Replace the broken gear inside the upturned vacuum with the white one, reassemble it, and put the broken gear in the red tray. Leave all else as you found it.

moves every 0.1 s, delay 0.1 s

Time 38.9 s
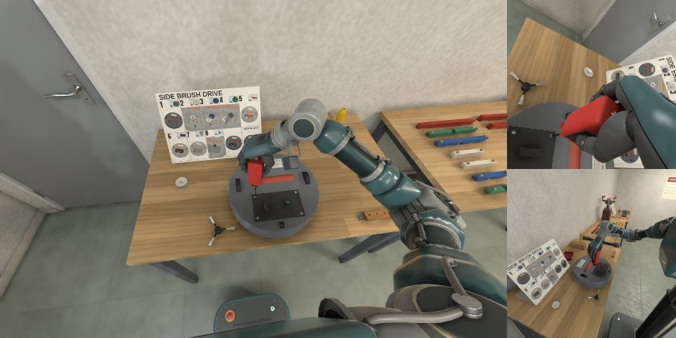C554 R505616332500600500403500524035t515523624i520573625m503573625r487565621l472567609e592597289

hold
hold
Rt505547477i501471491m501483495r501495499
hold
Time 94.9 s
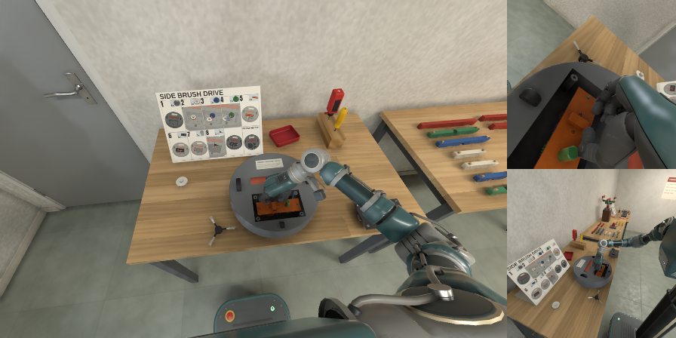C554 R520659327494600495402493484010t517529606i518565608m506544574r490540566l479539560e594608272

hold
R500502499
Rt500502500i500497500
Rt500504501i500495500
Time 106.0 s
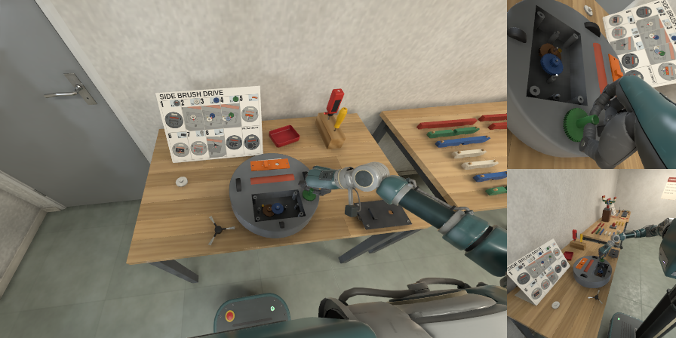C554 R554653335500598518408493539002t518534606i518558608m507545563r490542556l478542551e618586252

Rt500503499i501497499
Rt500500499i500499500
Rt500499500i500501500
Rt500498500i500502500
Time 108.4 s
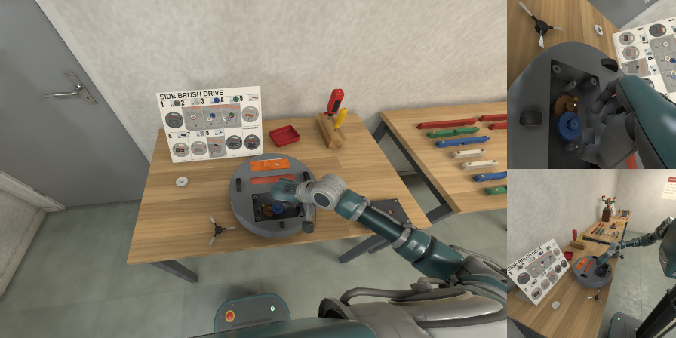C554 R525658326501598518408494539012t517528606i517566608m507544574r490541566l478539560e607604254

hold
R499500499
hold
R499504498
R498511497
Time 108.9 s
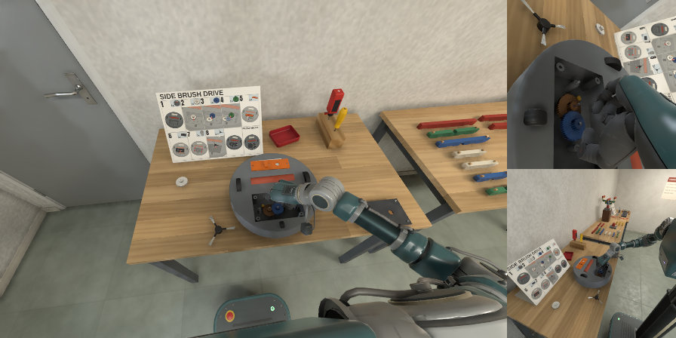C554 R525659326501598518408493539012t517528606i517566608m507544574r490541566l478539560e606605254

R498516497
R498516498
R499512499
hold
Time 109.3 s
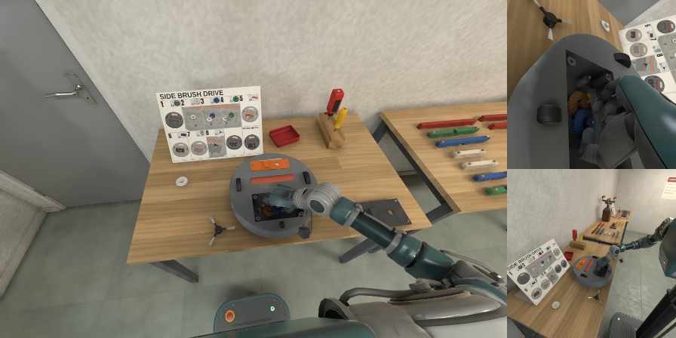C554 R524666325501598518408494538012t517528606i517566608m507544574r490541566l478539560e605607253

hold
hold
R499500499t500505500i500495500
hold
hold
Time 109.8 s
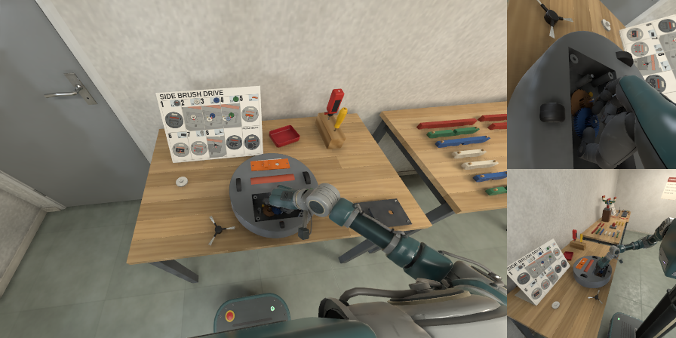C554 R525667325501598518408494539009t517530606i518564608m507544574r490541566l478539560e604607253

Ri500495500
Ri500495500
Rt500496500i500495500
Rt500500499i500499499r500500499
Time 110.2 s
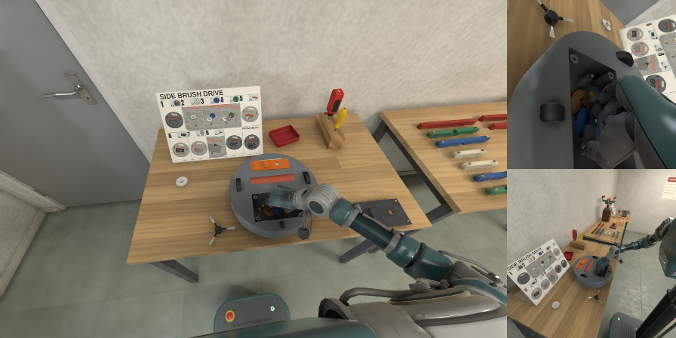C554 R524667325501598518408493539004t517532606i518559608m507544574r490541566l478539560e604607253

Rt501505498i501497497m500500498r500500497l501500498
Rt501509497i501494496m500500497
Rt501508497i501493496r500500497l501500497
Rt501509497i502491496m500500497r500500497
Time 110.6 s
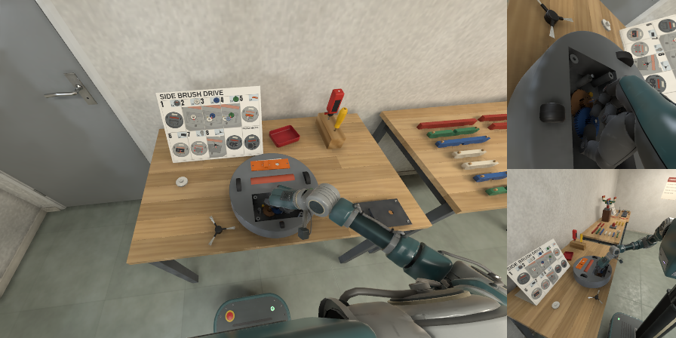C554 R524667325501598518408493539003t518533606i518558607m507544572r490541564l479540558e604607253

Rt500505498i501493497m500500497l501500498
Rt500503498i501495498m500500497r500500497l500500498
Rm500500497l500500498
Rm500500497r500500497l500500498
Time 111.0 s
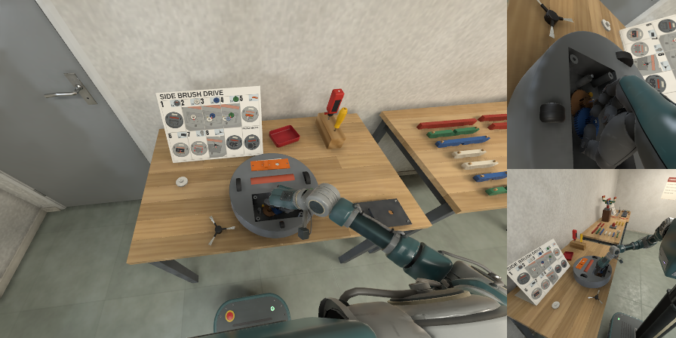C554 R524666325501598518408493539003t517533606i518558608m507544568r490540561l479540555e604607253

Rm500500497r500501497l500501498
hold
R499497499m500501498r500501498l500501498
R499491499t500502499r500501499
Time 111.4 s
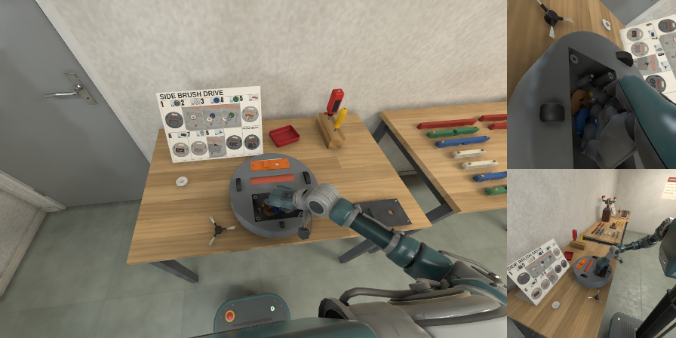C554 R524666325501598518408494539003t518533606i518558608m507544565r490541558l478541553e604607253

R499486499i501496498l500501499
R500485499
R499485499m500500501l500500501
R499485499i500496498r500500501
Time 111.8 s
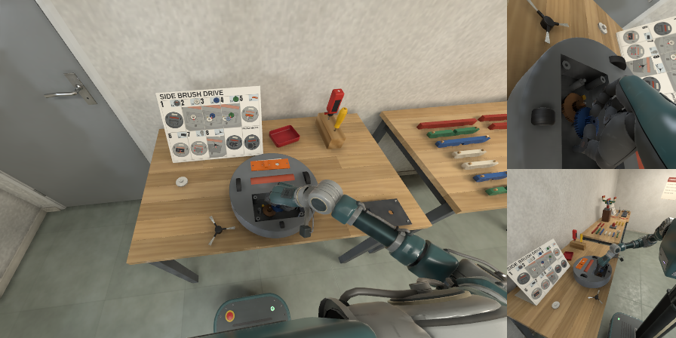C554 R525661325501598518408494539003t517533606i519558608m507545564r490542557l478542552e605606253

R497485499
R493486500
R481488501m500499501
R464490502
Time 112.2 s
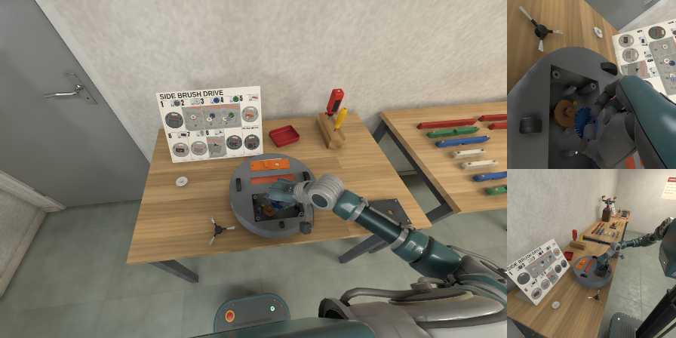C554 R523655325501598518408493539003t517533606i518558608m507545565r490542558l478541553e606605255

R451493503
R445497504
R450502504
R460506502
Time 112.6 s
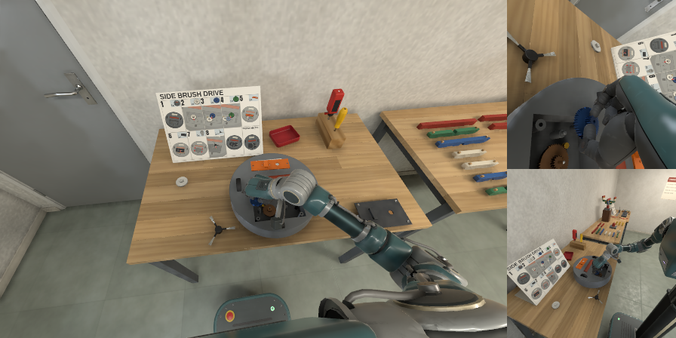C554 R502653327501598518408494539003t517533606i518558608m507544566r490542558l478541553e592616262

R475509501500499500500t500503498i501495498m500500499
R490509499m500501499r500501499
R498506499l501500499
R500503499m500501499
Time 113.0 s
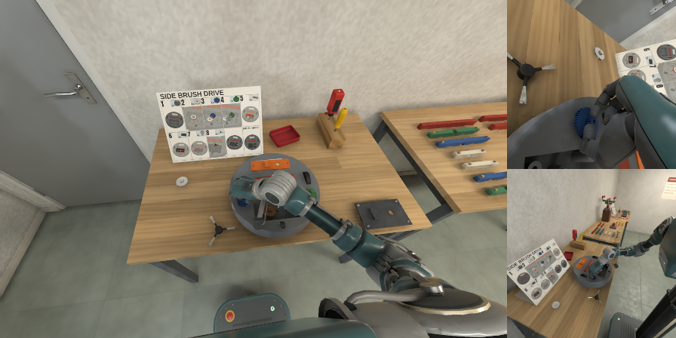C554 R494657328501598518408494538003t517533606i518558608m507544565r490542558l478541553e582621266

Rt500502499i501496498
hold
Rm500499501r499500501l500500501
Rt500501499i500498499m500500501
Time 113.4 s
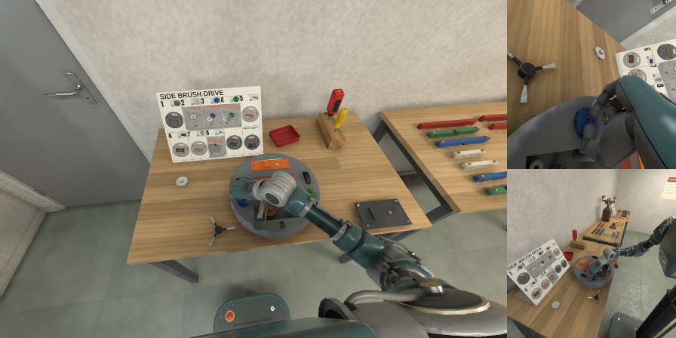C554 R494657328501598518408494538003t517533606i519558608m507545564r490543557l479541552e582621265

Rt500500499i499500500m500501500r501500500l500500499
Rt500499500i500501500m500501499r501500499l500500499
Rt500498500i500502500
Rt500497500i500502499
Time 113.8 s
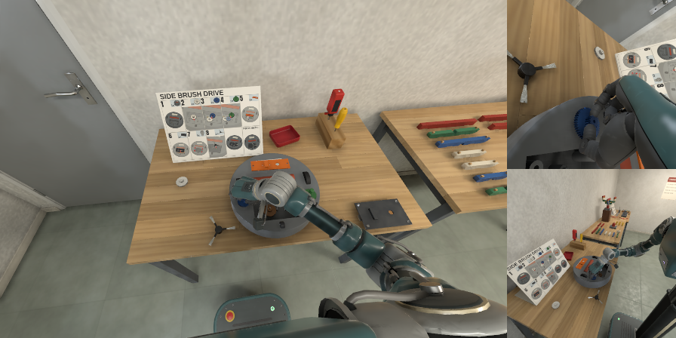C554 R494657328501598518408494538005t517532606i518560609m507546564r491542557l478541552e582621265

Rt500496501i500503500
Rt500496500i499505500m500499504r500498502l500500502
Rt500498500m500499505r500497504l500499503
Rm499500506r499499506
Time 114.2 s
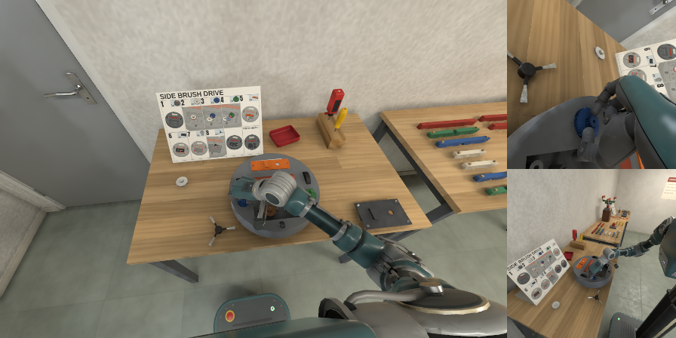C554 R494657328501598518408494538011t517528607i518564608m507545566r491541558l478541553e582621265

Ri500501499m499500505r499500505l501499505
R499496499m500499505r499500503l501499504
R499490499r500500502l501499504
R504485498r500500502l500500502
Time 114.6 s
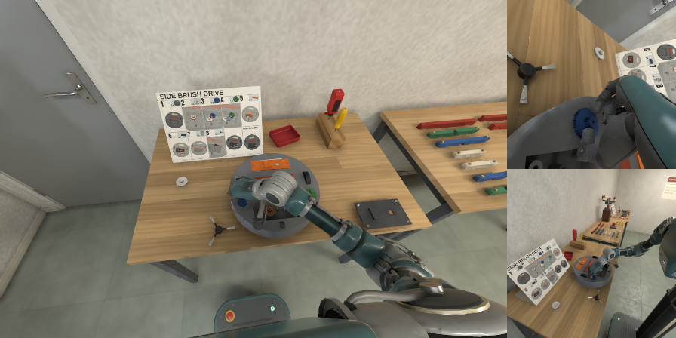C554 R494656328501598518408494538012t518528606i518566608m506544573r490540564l479539558e582621265

R511484497m500500501r500500502
R524489496l500500501e521490492
R538496494
R543505493500501500500
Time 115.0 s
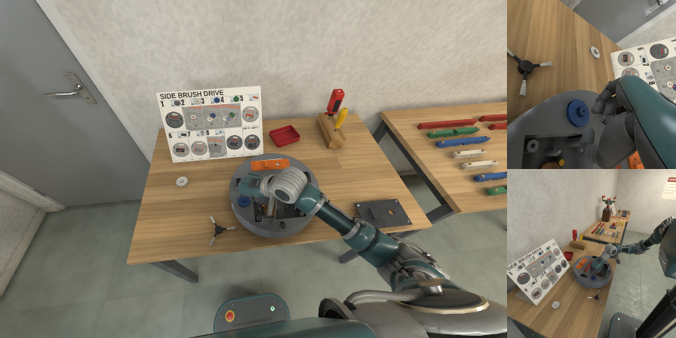C554 R502651327501598518408494538012t518528606i518566607m506544574r490540566l479539559e587618265

R540515494
R528521495
R515523497
R506518498
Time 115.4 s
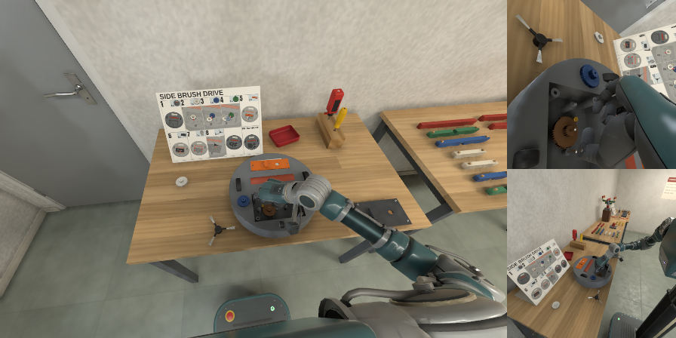C554 R516658325501598518408493539012t518528606i518566607m506544574r490540566l479539560e600611257

R501509499
R500502499501500500500
hold
hold
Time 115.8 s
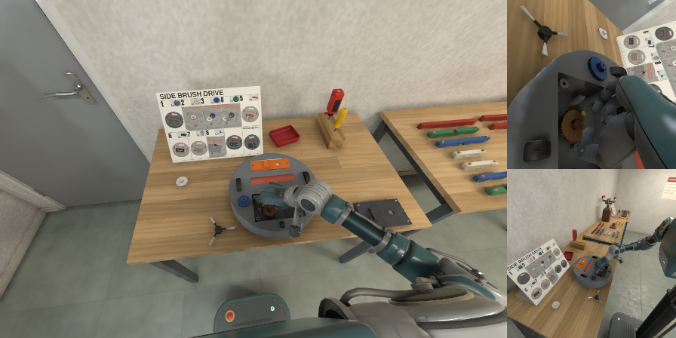C554 R517661325500598518408493539012t518528606i518566607m506544574r490540566l479539560e601611255

R498507498
R498515497
R498518497
R499515498
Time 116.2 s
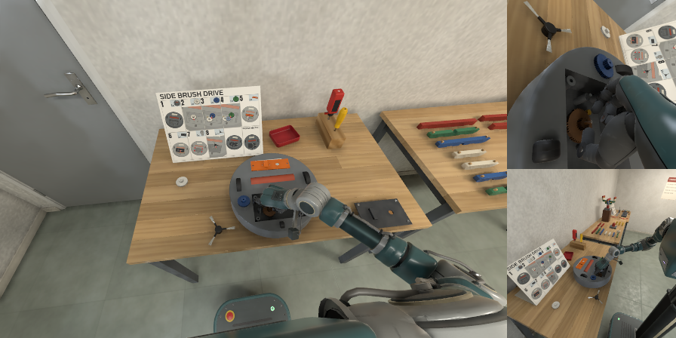C554 R517665324501598519408493538012t518528606i518566607m506544574r490540566l479539560e600611254

R499509499
R499503499
hold
Rt500503500i500498500
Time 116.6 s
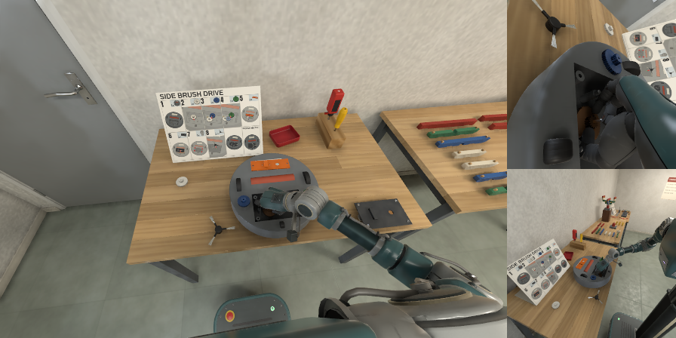C554 R517669324500598519408493538012t517528606i518566607m506544574r490540566l479539560e599613253

Rt500505500i500495500
hold
Rt500503500i501495500
Rt500498500i501495500
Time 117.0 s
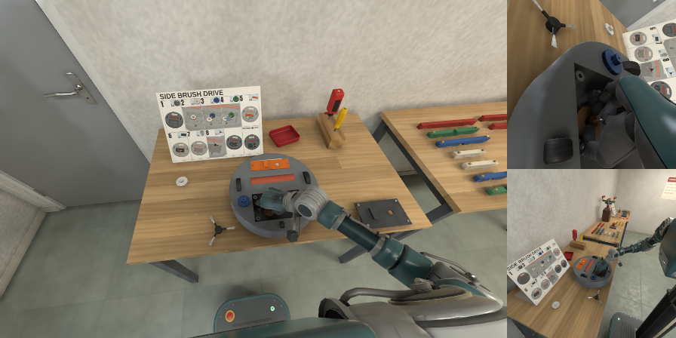C554 R517669324500598519408493539006t517532606i518562608m506544574r490540566l479539560e599613253

Rt500497500i501495500
Rt500499500i499500500
Rt500504498i500498498m500500499r500500499l500500499
Rt501508497i501494496m500500497r500500497l501500497
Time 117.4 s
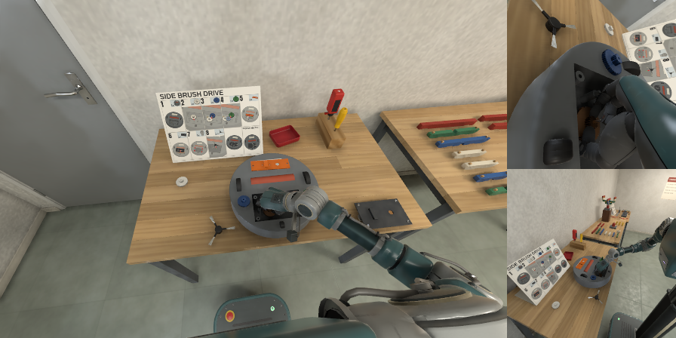C554 R517669324501598518408493539006t517530606i518559608m506544574r490540566l479539560e599613253

Rt501508496
Rt501506497i501493497m500500497r500500497
Rt500505498i501494498m500500497r500500497l501500497
Rt500503499i501495498m500500497
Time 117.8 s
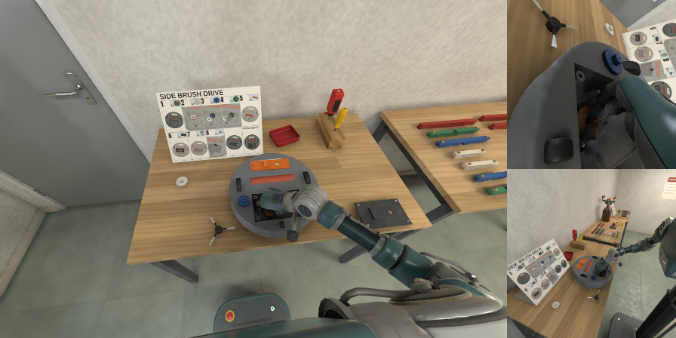C554 R517669324501598518408493539003t518533606i518558607m507544571r490540563l479539557e599613253

Rm500500497r500500497
Rm500500497r500501497l500500498
Rm500500497l500500498
hold
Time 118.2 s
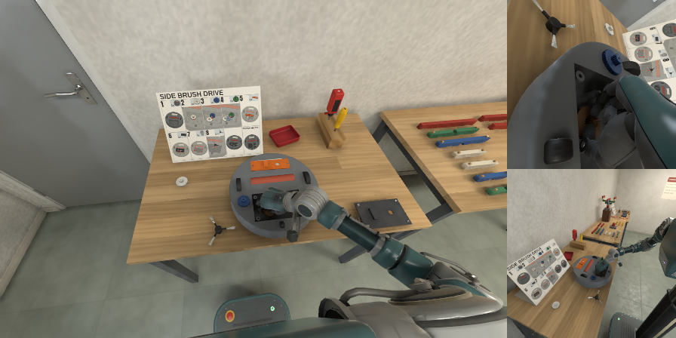C554 R517669324501598519408493539003t518533606i518558608m507544567r490540559l479539554e599613253

R499499499m500500497r500501498l500501499
R499493499m500501498
R499485499t500502499i501496498
R499481499r499501500l500501500
R499482499m500500501
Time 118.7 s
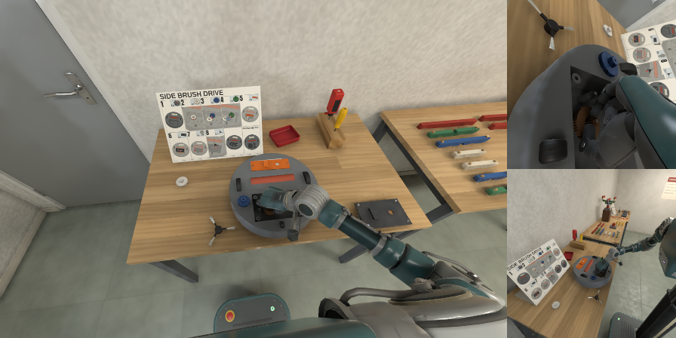C554 R517666324501598519408493538003t518533606i519558608m507545564r490541557l479540552e600612254

R499482499
R499482499
R499481500
R496479500m500500501r500500501l500500501
